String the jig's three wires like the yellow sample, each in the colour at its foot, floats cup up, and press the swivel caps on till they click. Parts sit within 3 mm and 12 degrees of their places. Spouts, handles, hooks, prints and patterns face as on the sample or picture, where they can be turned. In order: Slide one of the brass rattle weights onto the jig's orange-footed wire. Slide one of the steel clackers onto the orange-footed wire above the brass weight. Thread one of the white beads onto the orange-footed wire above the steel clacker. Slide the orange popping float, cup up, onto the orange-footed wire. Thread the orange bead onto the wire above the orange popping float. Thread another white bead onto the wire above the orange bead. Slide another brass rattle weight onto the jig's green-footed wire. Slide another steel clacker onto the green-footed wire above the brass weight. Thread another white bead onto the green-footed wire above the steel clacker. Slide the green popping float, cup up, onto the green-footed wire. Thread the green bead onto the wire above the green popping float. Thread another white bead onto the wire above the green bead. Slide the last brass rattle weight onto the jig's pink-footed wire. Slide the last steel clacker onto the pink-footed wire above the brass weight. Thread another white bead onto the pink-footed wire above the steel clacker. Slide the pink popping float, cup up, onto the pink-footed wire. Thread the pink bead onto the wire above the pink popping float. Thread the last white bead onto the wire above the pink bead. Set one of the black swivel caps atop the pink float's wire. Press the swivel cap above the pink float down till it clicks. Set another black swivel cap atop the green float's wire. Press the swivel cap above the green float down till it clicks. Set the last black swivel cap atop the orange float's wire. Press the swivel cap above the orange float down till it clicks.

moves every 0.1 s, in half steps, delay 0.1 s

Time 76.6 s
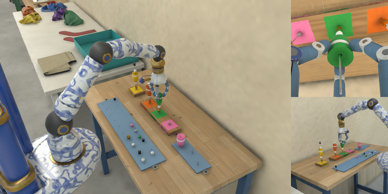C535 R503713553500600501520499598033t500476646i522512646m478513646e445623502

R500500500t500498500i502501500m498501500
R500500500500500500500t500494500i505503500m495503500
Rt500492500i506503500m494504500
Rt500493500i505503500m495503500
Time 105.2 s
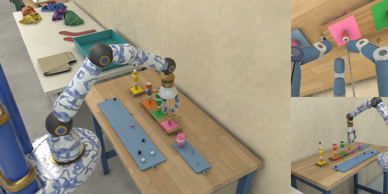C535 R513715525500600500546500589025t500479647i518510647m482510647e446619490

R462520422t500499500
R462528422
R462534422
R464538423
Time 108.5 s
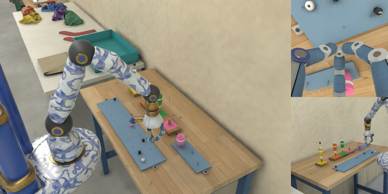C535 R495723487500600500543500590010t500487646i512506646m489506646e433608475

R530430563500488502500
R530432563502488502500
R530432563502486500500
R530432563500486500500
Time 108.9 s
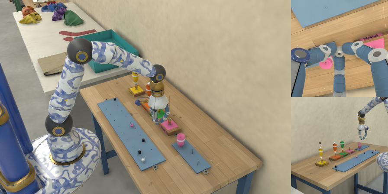C535 R501708500500600500535500594010t500487646i512506646m489506646e432608478

R531434567500486500500
R533442569500488500500
R536452575500490500500
R538464578502492500500
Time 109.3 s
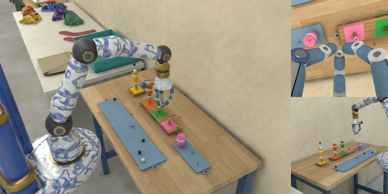C535 R508693514500600499525501597010t500487646i512506646m489506646e436611483

R532482565502494500500
R522496545500496498500
R513500524500498498500
hold
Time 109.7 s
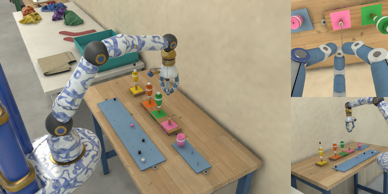C535 R515688528500600500520501598010t500487646i512506646m489506646e444617489

Rm512491492
hold
R500502500
R500514500
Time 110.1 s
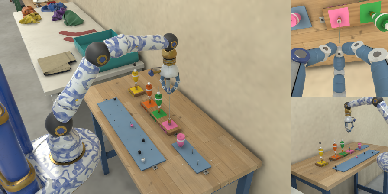C535 R516688529500600500520500598010t500487646i511506646m488506646e444618490

R502526500
R502526500
R500522500
R500524498
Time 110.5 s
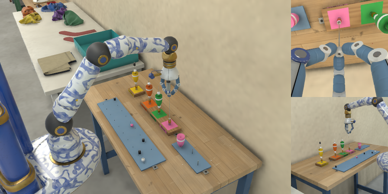C535 R516693529500600500520500598010t500487646i511506646m488506646e445618490

R500528500
R500540500
R500554500t500511494i489494494m514493492
R500568500
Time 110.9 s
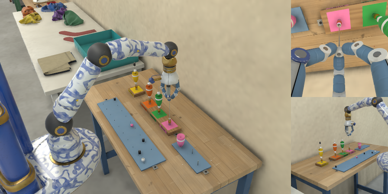C535 R516699529500600500520500598010t500487646i511506646m488506646e446619491

R500572500t500508496i492495496m510494494
R500556500t500502499i497498498m503497498
R500534500t500499500i500500499m499499500
R500514500t500498500i501501500m499500500
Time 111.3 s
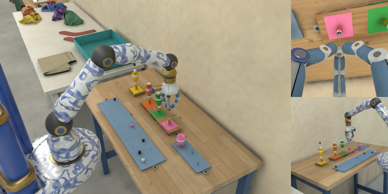C535 R516714529500600500520500598011t500487646i512507646m488506646e449622492

Rt500498500i501501500m498501500
Rt500498500i502501500m498501500
Rt500495500i505503500m495503500
Rt500494500m495503500
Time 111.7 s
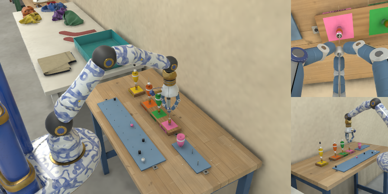C535 R516715529500600500520500598015t500484646i514508646m486507647e450622492

Rm496503500
R499500496
R496500483i501501500
R495498465
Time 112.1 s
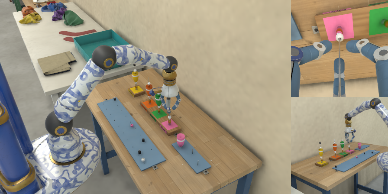C535 R516716529500600500520500598026t500478646i518510646m481510647e450622492

R494498441
R496502423t500497500i504502500m497502500
R514510413t500491500i508505500m492505500e504492456
R530518409t500489500i510506501m490506500
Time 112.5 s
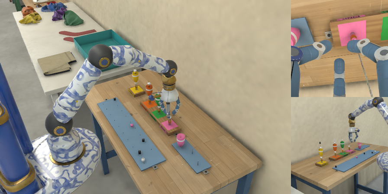C535 R515716517500600500520500598028t500477646i519511646m480511647e447619486

R546522411
R549524420
R538520439i502501500
R526514459t500499500
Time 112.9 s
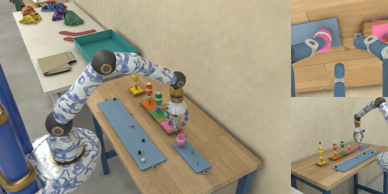C535 R523720498500600500520500598050t500467646i528516647m471516647e453622478

R513506480
hold
hold
hold
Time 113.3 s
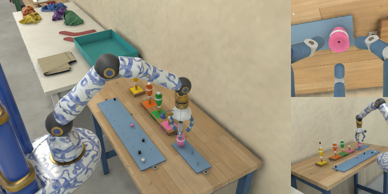C535 R527722493500600500520500598052t500466647i529517647m471517647e455624476

hold
R498518500
R498536498t500503500i497498500m503498500
R500540498t500505500i495497500m505497500
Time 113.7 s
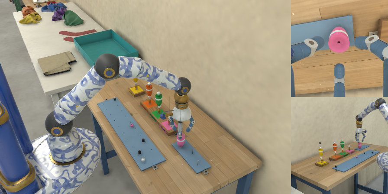C535 R526724493500600500520500598052t500466647i529517647m471517647e456624476

R500534500
R500522500t500505500i495497500m505497500
R498512500t500505500i495497500m505497500
Rt500505500i495497500m505497500
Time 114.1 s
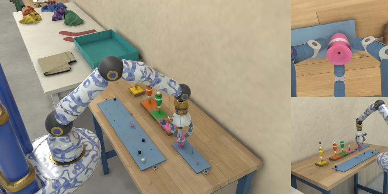C535 R526731492500600500520500598041t500471646i524514647m475514647e458627476

Rt500505500i495497500m505497500
R500500500t500501500i498499499m502499499
Rt500504498i493496497m507496497
R500498500t500508496i488493494m512493494
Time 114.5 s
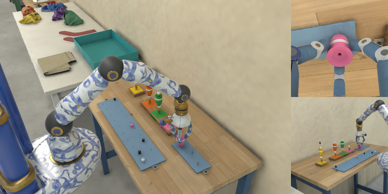C535 R526731492500600500520500598033t500475647i521512647m478512647e458627476

R500486500t500511495i486492493m515492493
R500470500
R499446504
R497424510
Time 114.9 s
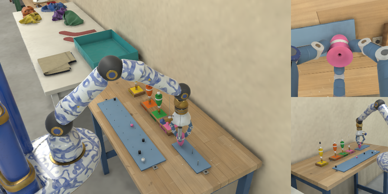C535 R526728492500600500520500598031t500476646i520512646m479511646e457625476

R493412519500498500500t500508497i488493495m512494495
R490410531500494500500t500509497i487492494m513493494
R488410543500490502500m514493494
R485412549500488502500
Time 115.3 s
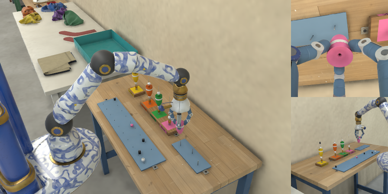C535 R525713495501600500519500598031t500476646i520512646m479511646e451620477

R485416550500486500500
R483416552500482500500
R482418556500482502500
R482422562500482502500
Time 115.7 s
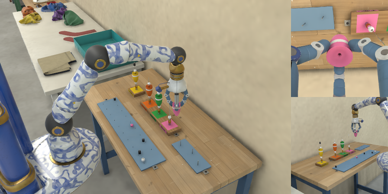C535 R522691507501600500507500600031t500476646i520511646m480511646e446616480

R481436570500484500500
R478452576500486500500
R481474566502490500500
R485490549502494500500t500508497i488494495m511495495
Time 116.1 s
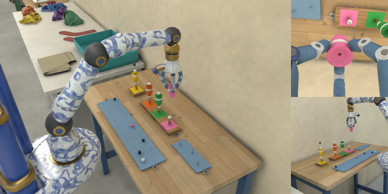C535 R518678520501600499496501600031t500476646i520511646m480511646e445617486

R491498525i489495496m510496496
Rt500507498i490495496m509496496
hold
hold
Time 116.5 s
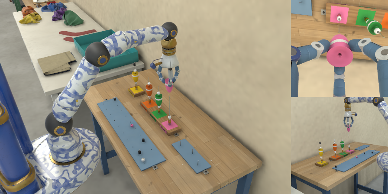C535 R515676529500600500492500600031t500476646i520512647m480511646e445617488

hold
R502518500497500504500
R502534500497500506500
R502534500
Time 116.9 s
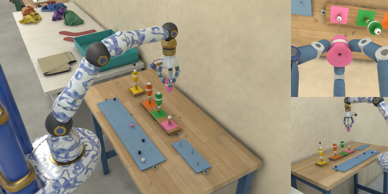C535 R515677529499600500492500600031t500476646i520512647m479511646e446618489

R500524498
R500524500500500500500
R500530500
R500540500
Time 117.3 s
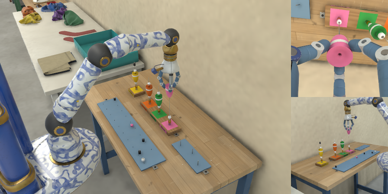C535 R516684529498600499492501600031t500476646i520512647m479511646e447619489

R500552500
R502568500
R500578500
R500580500t500508497i489493495m511495496
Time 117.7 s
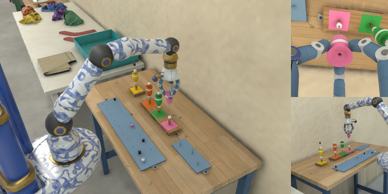C535 R516693529497600499492501600031t500476646i520512647m479511646e448620489

R500576500t500506498i491495496m509496497
R500556500500500498500t500502499i497498499m503499499
R500532500t500499500i500501500m499500500
R498514500t500499500i501501500m499501500
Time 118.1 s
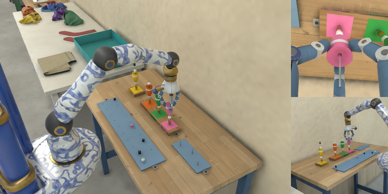C535 R516712529498600499492501600032t500476646i521512647m479512647e451623490

R498504500500500498500t500498500i502501500m498501500
Rt500497500i502501500
R500498500t500494500i505503500m495503500
Rt500493500i507504500m494504500
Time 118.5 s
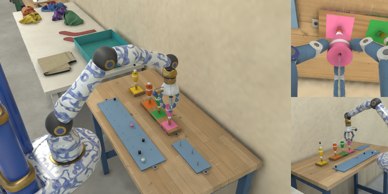C535 R516713529499600499492501600037t500473647i523513647m477513647e451623490

hold
Rm497502500
R500488500
R500472500502500498500
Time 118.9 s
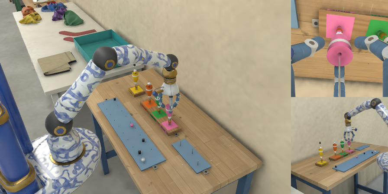C535 R516713529499600499492501600050t500466647i529517647m472516647e451623490

R481468510
R453474522
R426492528
R412514525t500501500i498499500m501499500
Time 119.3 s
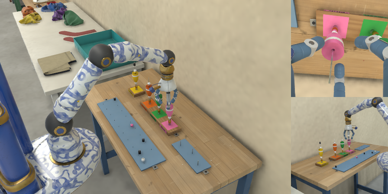C535 R511708532500600500492500600051t500466647i530517647m471517647e446619490

R407536514t500507500i493496500m506496500
R411550500t500512500i490494500m510494500
R412556494t500503499i495497498m505497498
R412558492t500501500i498499500m501500500
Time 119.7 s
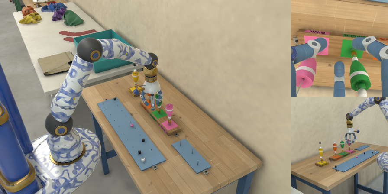C535 R492715535500600500492500600039t500473647i524514647m476514647e436612489

R414560493t500503500i497498500m503499500
R416560491t500505499i495497499m505497499
R428550492t500500501i499500500m501500500
R448534495t500500501i499500500m501500500
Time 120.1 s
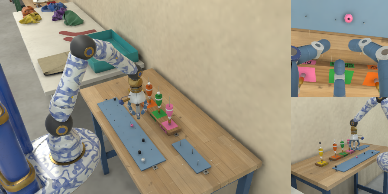C535 R473728533500600500492500600030t500477646i520511646m480512646e431610490

R472518498500500500500t500504499i495497498m505497498
R488506498t500501499i501500500m499500500
Rt500501500i501500501m499500501
hold
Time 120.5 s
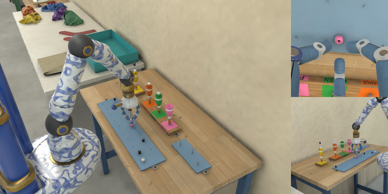C535 R465733533500600500492500600025t500478646i517510645m483510645e429609491

R502500500
R500514500
R500532498t500501500i498499500m501499500
R500540498t500505500i495497500m505497500
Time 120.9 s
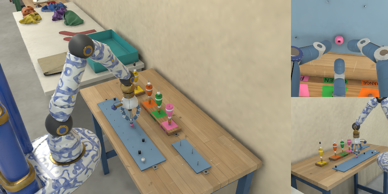C535 R465733532500600500492500600028t500478647i519511647m480511647e430610492

R500540500
R498528500t500505500i495497500m505497500
R500514500t500505500i495497500m505497500
R500506500t500505500i495497500m505497500
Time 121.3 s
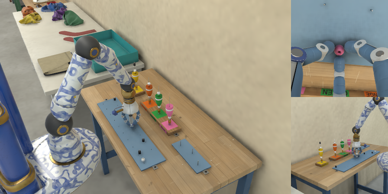C535 R465742532500600500492500600018t500483647i515508647m485508647e435613495

R500502500t500505500i494497500m505497500
Rt500503498i495498497m504498497
Rt500507496i490495494m510495494
Rt500510494i486492491m514492491
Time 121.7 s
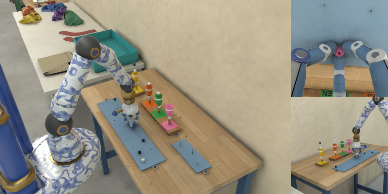C535 R465742532500600500492500600012t500486647i512507648m487507648e435613495

R500490500t500511495
R502474500t500510495
R508450499500502500500
R516426498500506500500i488492492
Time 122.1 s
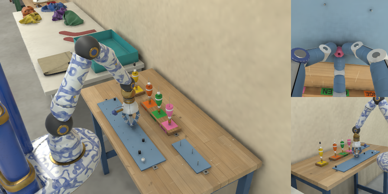C535 R465740532500600500492500600010t500487646i511507646m488507646e434612494

R533414498500510500500
R551412497500514500500
R565414497500520502500
R571416495500524502500
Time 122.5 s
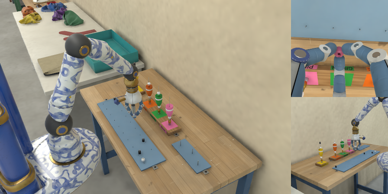C535 R472723532501600500499500600010t500487646i510507646m488506646e427608488

R575418496500526500500
R575418496500526500500
R577422496498526500500
R581424495498526500500
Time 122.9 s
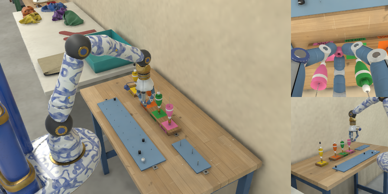C535 R486707531500600500515500599010t500487646i510507646m488506646e429608486

R587434495500524500500i489491493
R594448494500522500500
R585468495500516498500
R567488495500512498500
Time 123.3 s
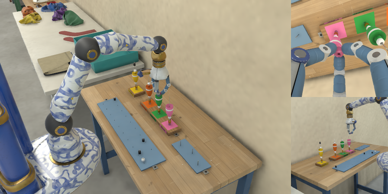C535 R504691530499600500533500594010t500487646i511506646m489506646e438613489

R539498497
hold
R502500500
hold
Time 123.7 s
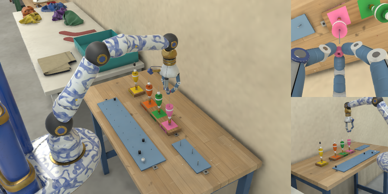C535 R515688529500600500540500592010t500486646i511506646m489506646e444618490

hold
R500510502
R500522502
R500526500
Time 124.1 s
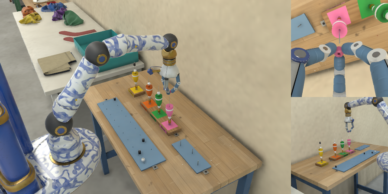C535 R516689529500600500540500592010t500486646i511506646m489506646e444618490

R500524500
R500524500t500511494m512491492
R500526500
R500538500
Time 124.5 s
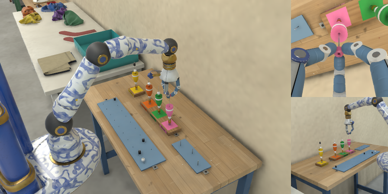C535 R516695529500600500540500592010t500486646i511506646m489506646e445618491

R500552500t500510495i490493494m511493494
R500552500t500505498i495497498m505497498
R500538500t500499500i501500500m499500500
R500520500i501500500m499500500
